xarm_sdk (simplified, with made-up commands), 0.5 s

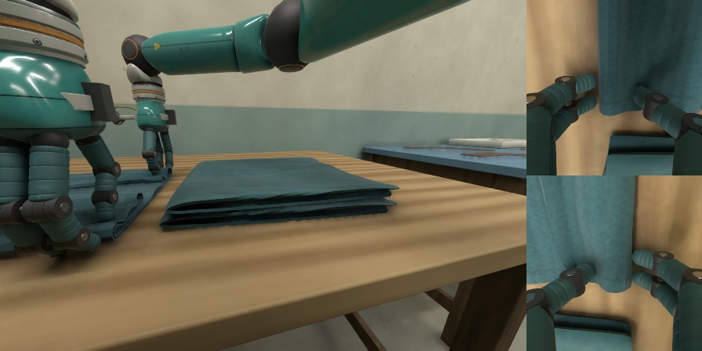R 633 -82 21, -5 1 -100, 94 -34 -5, 35, tips 0 -27 145, 12 25 147, -12 26 146. L 404 2 21, 5 -1 -100, 94 -34 5, 34, tips 0 26 145, 12 -25 147, -12 -25 147. Base. Head -34 15. Camera 165 -53 116, 80 -54 -26, -56 -83 0
right.set_servo_cartesian([632.6, -82.4, 21.2, -177.0, 0.4, 70.4])
right.set_gripper_position(235)
right.move_thumb(0.0, -26.6, 145.3)
right.move_index(11.5, 25.3, 147.1)
right.move_middle(-11.5, 25.5, 146.4)
left.set_servo_cartesian([404.2, 2.3, 20.8, 177.1, -0.4, 70.2])
left.set_gripper_position(231)
left.move_thumb(0.0, 26.4, 145.4)
left.move_index(11.5, -24.9, 147.0)
left.move_middle(-11.5, -25.0, 146.5)
base.move(0.0, 0.0, 0.0)
head.move(-34.2, 14.9)

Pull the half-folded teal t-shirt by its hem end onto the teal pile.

right.set_servo_cartesian([632.6, -81.5, 16.7, -177.1, 0.4, 70.4])
right.move_thumb(0.0, -26.5, 145.7)
right.move_index(11.5, 25.2, 146.0)
right.move_middle(-11.5, 25.6, 146.3)
left.set_servo_cartesian([404.1, 2.4, 16.3, 177.0, -0.4, 70.2])
left.set_gripper_position(233)
left.move_thumb(0.0, 25.8, 145.6)
left.move_index(11.5, -25.1, 147.1)
left.move_middle(-11.5, -25.1, 146.5)
base.move(0.1, -0.1, 0.0)
head.move(-34.1, 14.9)
